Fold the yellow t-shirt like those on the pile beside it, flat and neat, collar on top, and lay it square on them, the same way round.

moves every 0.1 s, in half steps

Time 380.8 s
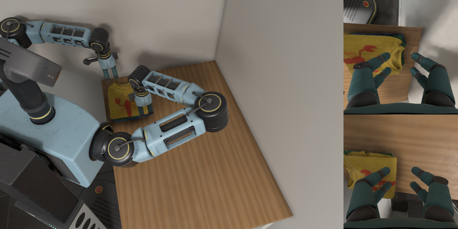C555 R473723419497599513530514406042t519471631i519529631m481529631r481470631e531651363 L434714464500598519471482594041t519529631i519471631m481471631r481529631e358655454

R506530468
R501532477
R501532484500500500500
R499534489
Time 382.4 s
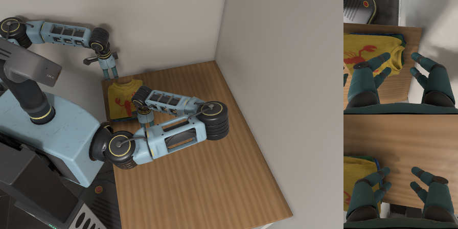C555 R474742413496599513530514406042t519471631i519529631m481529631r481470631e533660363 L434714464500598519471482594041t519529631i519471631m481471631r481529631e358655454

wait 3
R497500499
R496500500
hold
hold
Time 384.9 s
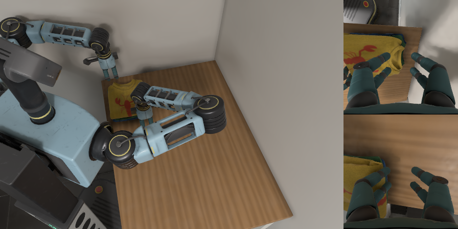C555 R473742418496599513530514406042t519471631i519529631m481529631r481470631e531659368 L434714464500598519471482594041t519529631i519471631m481471631r481529631e358655454

R497498506
hold
R497500504
hold
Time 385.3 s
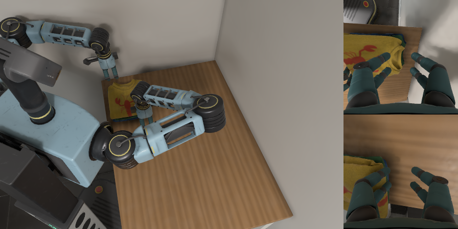C555 R473742419496599513530514406042t519471631i519529631m481529631r481471631e531659368 L434714464500598519471482594041t519529631i519471631m481471631r481529631e358655454

hold
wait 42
R498498496
R500498496 L499496498497500499500
R501498493 L499494498
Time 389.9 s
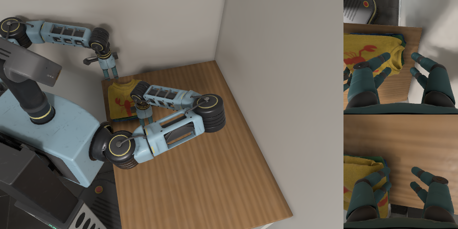C555 R472742419496599513530514406042t519471631i519529631m481529631r481471631e531659368 L434714464500598518471483594041t519529631i519471631m481471631r481529631e358655454

R502498490 L497492499
R501498488 L497492499497500499500
R503498487 L497490499
R503498487 L499488498497500499500
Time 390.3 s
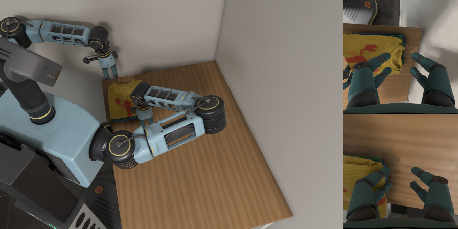C555 R473742418496599513530514406042t519471631i519529631m481529631r481471631e531659367 L434713464501599517471484594041t519529631i519471631m481471631r481529631e357655454

R503498487 L498486496497500499500
R504496487 L498486496496500497500
R503496485 L498484496495500498500
R503494485 L499482498495500498500
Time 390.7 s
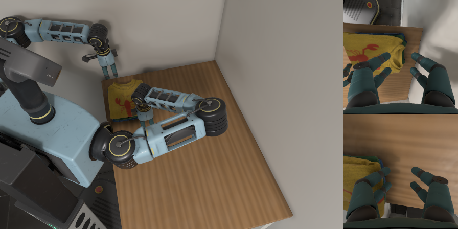C555 R474741416496599513530514406042t519471631i519529631m481529631r481471631e532659365 L434711464502599515470486595041t519529631i519471631m481471631r481529631e357654454

R505490484497500499500 L498480496493502499500
R510482484 L498478496492504502500
R514470484495500498500 L495476496489504501500
R519458484495500498500 L495472496489506501500
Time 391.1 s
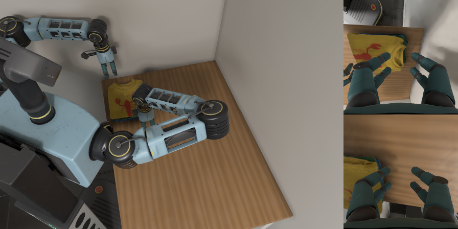C555 R475739414497599512530513405042t519471631i519529631m481529631r481471631e533658362 L434707463501599510472491595041t519529631i519471631m481471631r481529631e357654454

R521448485495500498500 L495470494488506502500
R525442487494500497500 L493470495488506502500
R527440491492500497500 L495470494488506502500
R529440494492500497500 L495470496490506503500
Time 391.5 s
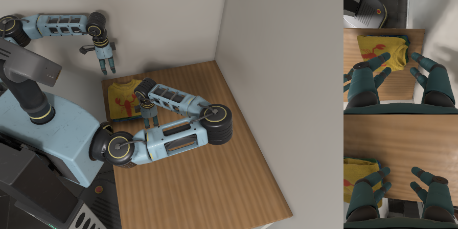C555 R479730412498600509530509405042t519471631i519529631m481529631r481471631e534656356 L433703462501600503475497597041t519529631i519471631m481471631r481529631e357653454

R529442499493500499500 L495470496492506502500
R529442499495500498500 L495470494496506502500
R528444501495500498500e501480479 L493470495498506501500
R528446501495500498500 L493472495500506500500
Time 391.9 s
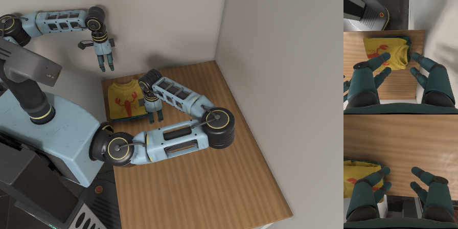C555 R484721411498600506530506405042t519471631i519529631m481529631r481471631e535654352 L433698462500600500478500598041t519529631i519471631m481471631r481529631e357651453

R529448503495500498500 L494474497
R530450505495500498500 L494476497500504500500
R528452506495500498500 L496476497500504500500
R528456506 L495476496500504500500
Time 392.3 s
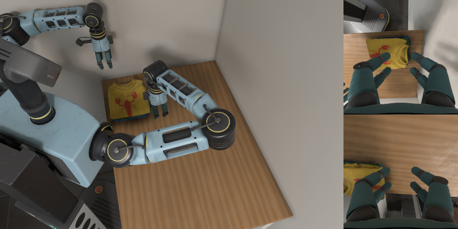C555 R489713412499600503530503405042t519471631i519529631m481529631r481471631e535651349 L432694461500600500481500598041t519529631i519471631m481471631r481529631e357650453

R525458505496500497500 L495478496500504500500
R522462504496500497500 L495482496500504500500
R518468504 L496484497
R512478501497500499500
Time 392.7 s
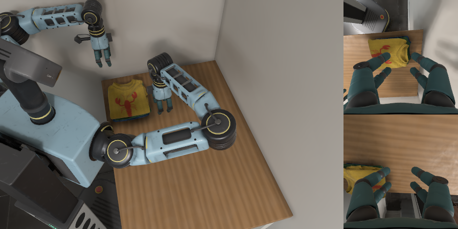C555 R493707413500600501530501405042t519471631i519529631m481529631r481471631e534650348 L432691461500600500483500598041t519529631i519471631m481471631r481529631e357649453

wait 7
L496498497
hold
hold
hold
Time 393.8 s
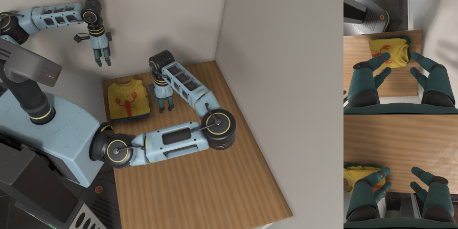C555 R494705413500600500530500405042t519471631i519529631m481529631r481471631e534650348 L432690461500600500483500599041t519529631i519471631m481471631r481529631e357648453

R499496498t500493500i500506500m500506500r500494500 L498498496t500506500i500494500m500494500r500506500
R500492500t500482500i500518500m500518500r500482500 L497498495t500518500i500482500m500483500r500517500
R500490500t500471500i500529500m500529500r500471500 L498496492500502500500t500529500i500471500m500471500r500529500
R499488498t500470500i500532500m500532500r500468500 L497494490t500530500i500468500m500468500r500532500
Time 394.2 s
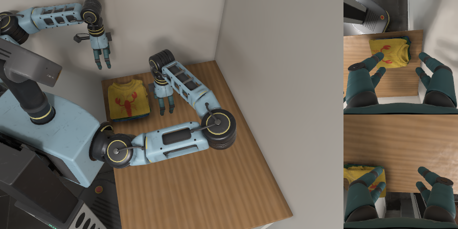C555 R494704413500600500530500405082t519450632i519548632m481548632r481452632e534650348 L432690460500600500483500599082t519550632i519452632m481452632r481548632e357648453

R501486497 L499492489t500522499
R500484496t500489499 L498492488
R501482497 L500492487
R501482497t500499500 L499492485i500498500
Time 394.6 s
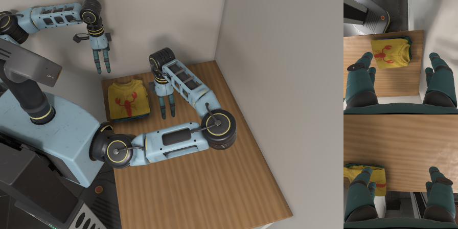C555 R495702413500600500530500405112t519434631i519566631m481566631r481434631e534649348 L432689459500600500484500599112t519566631i519435631m481434631r481566631e357648452

R501480497 L499492485
R501480497 L499490485500502500500
R503478496 L499490485
R503478496 L501490484
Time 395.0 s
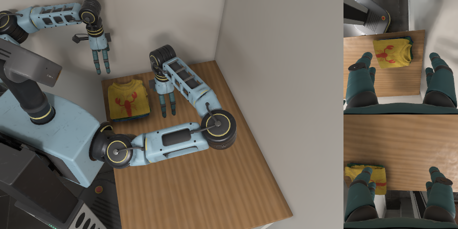C555 R495699413500600500530500405112t519434631i519566631m481566631r481434631e534649347 L432688457500600500485500599112t519567631i519434631m481434631r481566631e357647452

R503478496 L500490482
R500478496 L500490482
R502478495 L498490483500502500500
R502478495 L498490483
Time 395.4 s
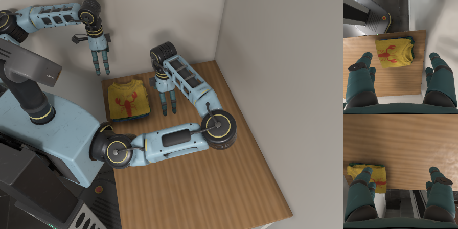C555 R496695412500600500530500405112t519434631i519566631m481566631r481434631e534648347 L432686454500600500485500599112t519567631i519434631m481434631r481566631e357646452

R503478496 L498490483
R501478497 L498490483
R501478497 L499490485
R501480497e496488500 L499492485500502500500
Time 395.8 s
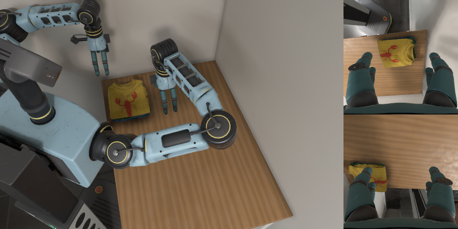C555 R497692412500600500530500405112t519434631i519566631m481566631r481434631e534648346 L432685452500600500486500599112t519567631i519434631m481434631r481566631e357645452

R501480497 L499492485
R501482497 L500492487
R501484497 L498492488
R501486497 L499494489
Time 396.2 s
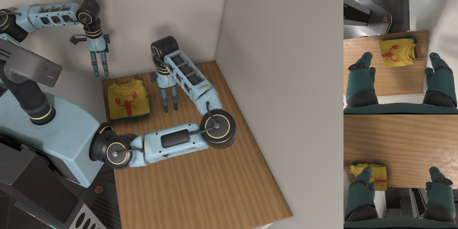C555 R497689412500600500530500405112t519434631i519566631m481566631r481434631e533646346 L432683450500600500486500599112t519567631i519434631m481434631r481566631e358645452

R501488497 L499494489
R499488498
L499496494
hold
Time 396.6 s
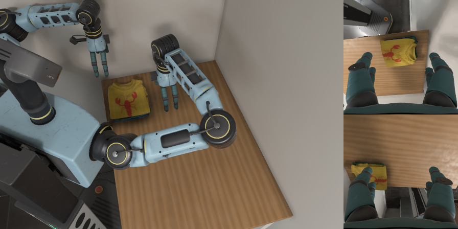C555 R497688412500600500530500405112t519434631i519566631m481566631r481434631e533646346 L433683449499600500487500599112t519567631i519434631m481434631r481566631e358644451

hold
hold
hold
hold
